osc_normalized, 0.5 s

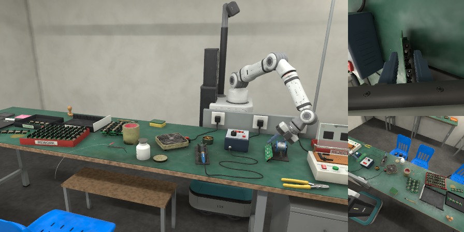R 258 -537 37, -68 2 -73, 73 -4 -68, 24. Base. Camera 72 -1849 569, -25 92 -30, 97 26 0

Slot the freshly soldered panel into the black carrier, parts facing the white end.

[-0.002, 0.000, 0.002, -0.005, -0.003, 0.000, 0.99, 0.000, 0.000, 0.000]
